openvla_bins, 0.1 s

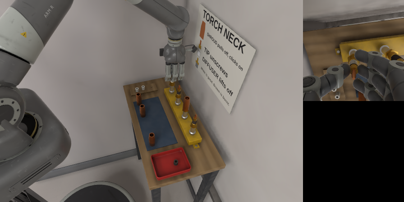R 104 -125 950, 3 69 73, 9 72 -69, 10, tips 0 -17 175, 30 10 176, 0 16 179, -30 11 176. Base. Camera 1611, -3 -69 -73

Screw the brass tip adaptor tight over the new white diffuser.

128 128 128 129 159 160 0 128 128 128 128 128 128 128 128 128 128 128 128 128 128 128
